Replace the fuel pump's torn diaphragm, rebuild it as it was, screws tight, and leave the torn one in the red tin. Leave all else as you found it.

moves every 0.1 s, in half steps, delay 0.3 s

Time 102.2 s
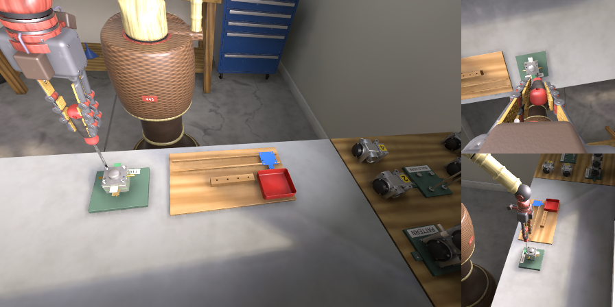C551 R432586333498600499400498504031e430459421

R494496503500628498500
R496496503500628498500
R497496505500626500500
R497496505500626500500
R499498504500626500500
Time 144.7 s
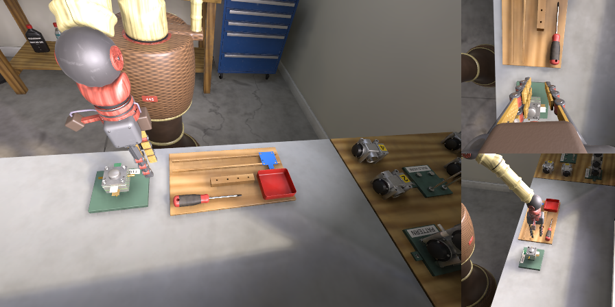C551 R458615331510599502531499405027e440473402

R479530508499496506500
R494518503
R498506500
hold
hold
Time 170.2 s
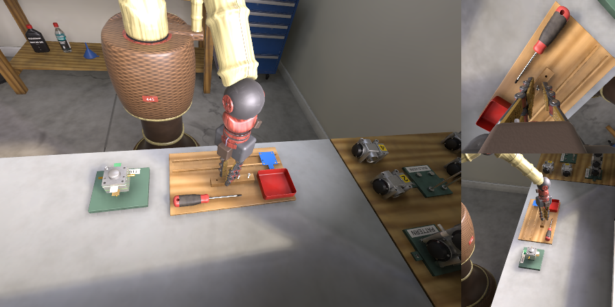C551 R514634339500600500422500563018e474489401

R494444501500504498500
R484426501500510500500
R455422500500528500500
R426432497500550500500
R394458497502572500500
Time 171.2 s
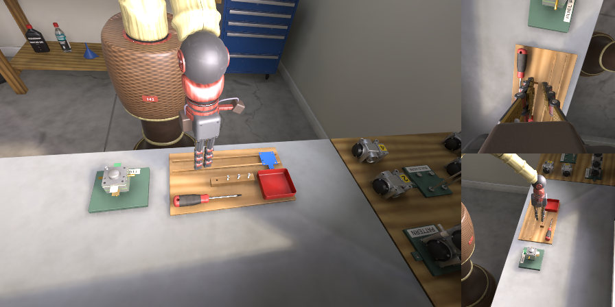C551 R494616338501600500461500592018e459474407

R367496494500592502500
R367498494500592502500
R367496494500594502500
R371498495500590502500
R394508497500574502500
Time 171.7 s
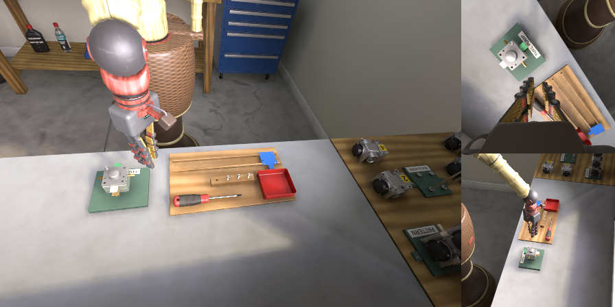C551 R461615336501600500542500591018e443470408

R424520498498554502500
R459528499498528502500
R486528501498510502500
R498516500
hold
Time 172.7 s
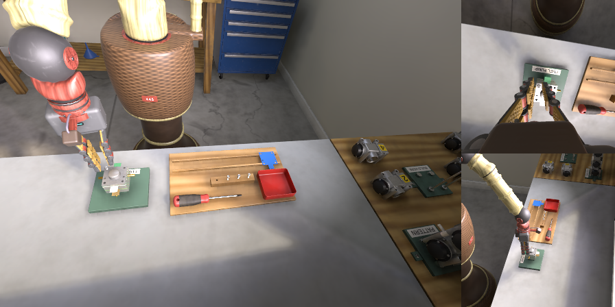C551 R431621334500600499592500538018e429472404

R500510502
R500512502
R500512502
hold
hold
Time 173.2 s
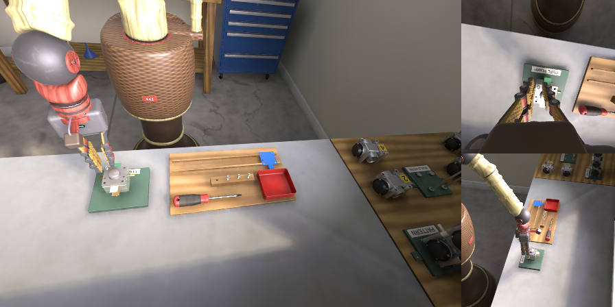C551 R431623334500600500592500538018e429473403

R498496502
R498498502500500500489
R498498502
hold
hold
hold
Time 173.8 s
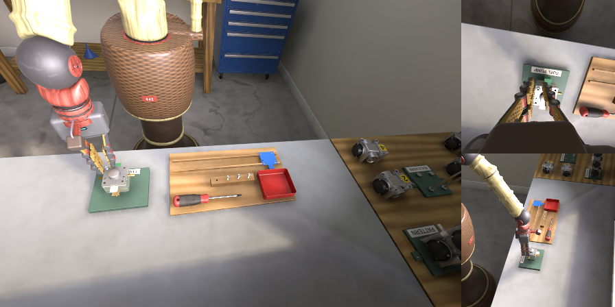C551 R431624335500600500592500538018e429474402

hold
hold
hold
R498496502500500500497
hold
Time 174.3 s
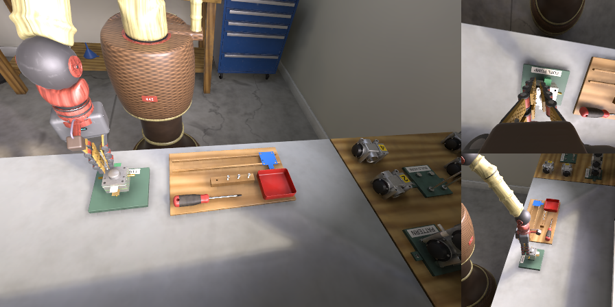C551 R431624335500600500592500538008e429474402

hold
R498486502
R498472502
R500450502
R507436503500498500500
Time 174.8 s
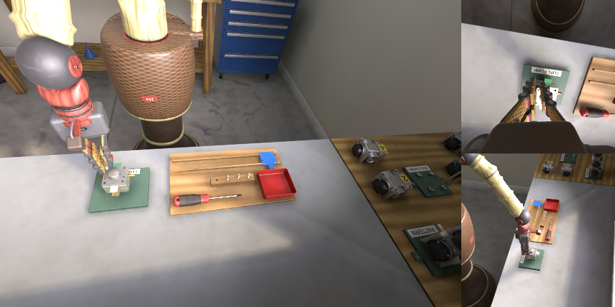C551 R431624335500600500592500538008e429474402

R533440504500492500500
R566460506500482500500
R603484506500474500500
R623500508500468500500
R632508510502466500500
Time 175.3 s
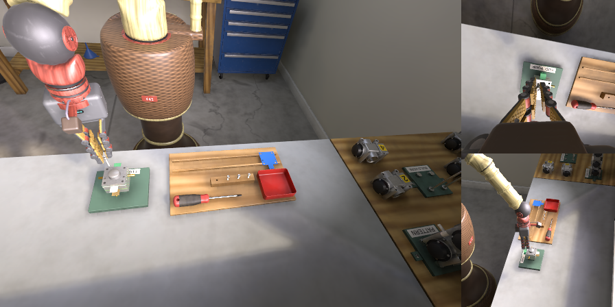C551 R433613335500600500592500540008e430468408

R630508511500466498500
R628506511500466498500
R628506511500466498500
R630506509500466498500
R626510509500466498500
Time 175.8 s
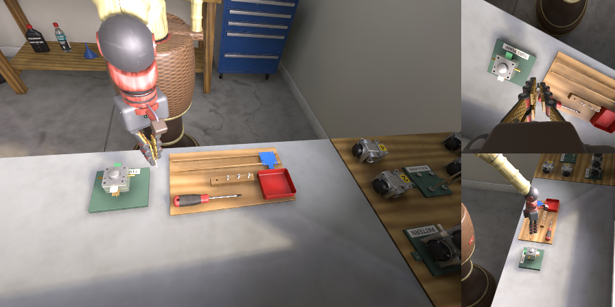C551 R467613337499600500576501565008e445469409

R614516510500470498500
R597526509502474498500
R564542505501482496500
R533552502499490496500
R509548502
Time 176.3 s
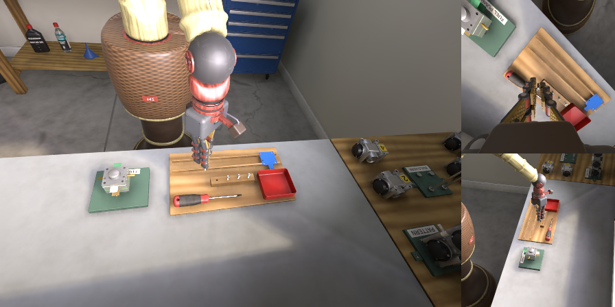C551 R498617339499600500554501584008e461474408

R500532502
R498516502
hold
hold
R498496500500500500500
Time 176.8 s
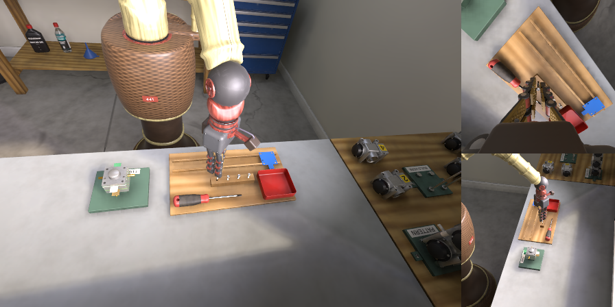C551 R505628340500600500549500587008e468482403

hold
hold
R496500503
R496504503
R496506503
hold
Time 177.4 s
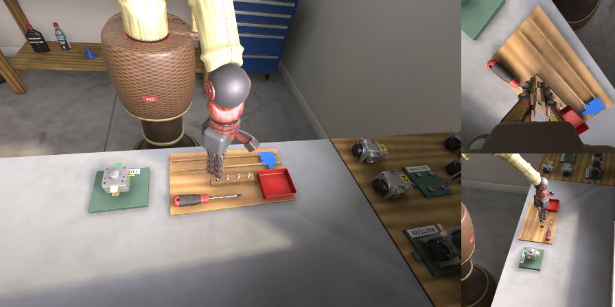C551 R506628339500600500549500587008e468483403

R498502500
R498504502
hold
hold
hold
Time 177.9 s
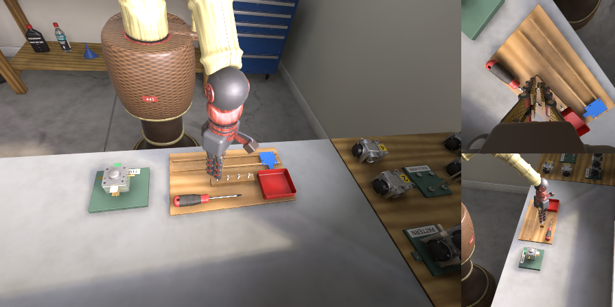C551 R505630339500600500549500587008e469484402

hold
hold
hold
hold
R498498500
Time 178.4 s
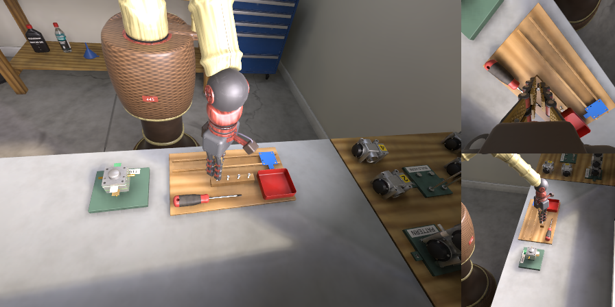C551 R505631340500600500549500587008e469484402

R498504500
R496510503
R496514503
R498512502500500500510
R498506500
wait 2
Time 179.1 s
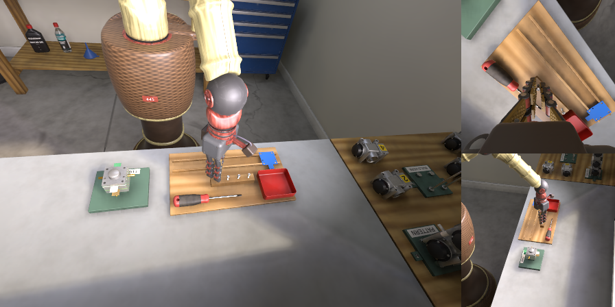C551 R505633340500600500549500587008e469485401

hold
R498496502
hold
hold
R498494502
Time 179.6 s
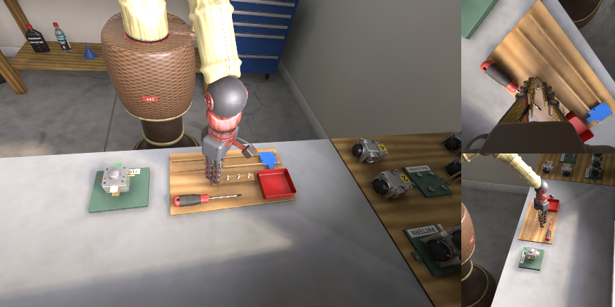C551 R505634339500600500549500587018e469486400

R498484502
R496468503
R492446501500494500500
R482428499500484500540
R458426495500460500540
R431438490500436500540
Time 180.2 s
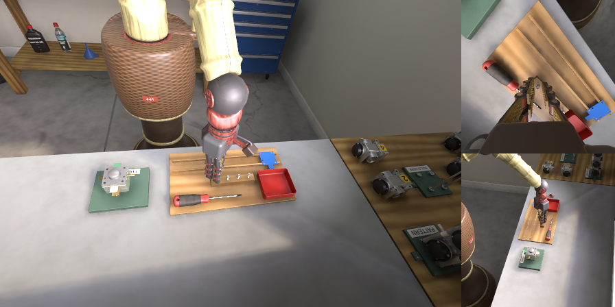C551 R505632340500600500549500587018e469485402

R408462488500416500540
R400480486500408500540
R398492486500402502540
R398494486500400502540
R398492486498400502533
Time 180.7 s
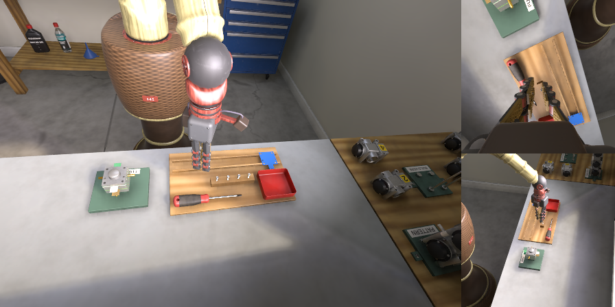C551 R493617338501600499509500600020e459474407

R398492486498402502500
R398492486498402502500
R396494489500400502500
R396492487500400502500
R400494486498404502500
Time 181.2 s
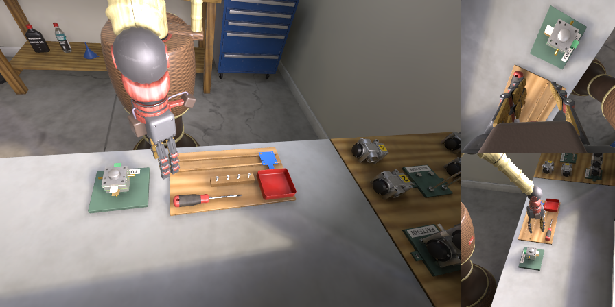C551 R467616333501600500430501572061e446472406

R415506489498418502500
R436518493500436502500
R463526497500462502500
R486524499
R498516502
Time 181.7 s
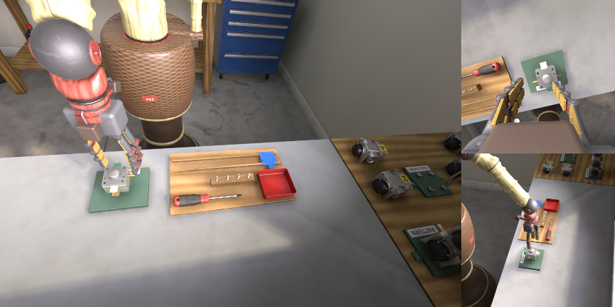C551 R444615330501600500400501503068e434471404

hold
hold
hold
R498504500
R498514500
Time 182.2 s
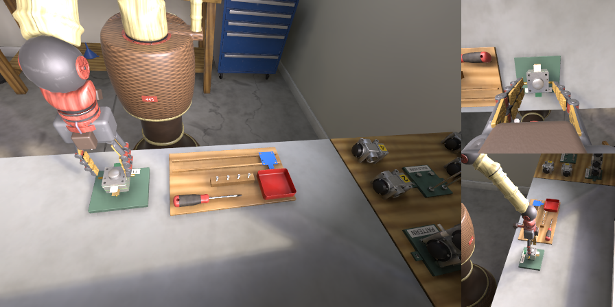C551 R438621329500600500402500480068e432475401

R500526500
R500530500
R498526502
R498516502
hold
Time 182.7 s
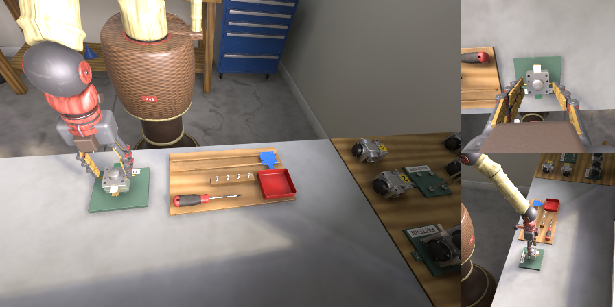C551 R438623329500600500402500480068e433476399

hold
R498496502500500500477
hold
hold
hold
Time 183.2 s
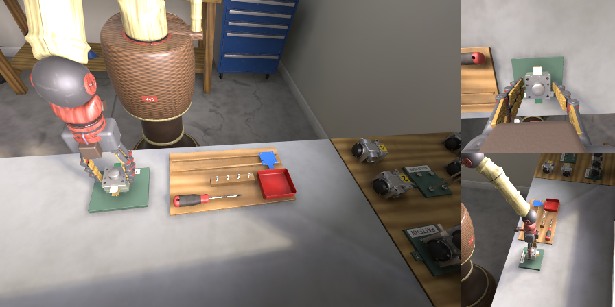C551 R438628329500600500402500480068e433479397

hold
hold
hold
hold
hold
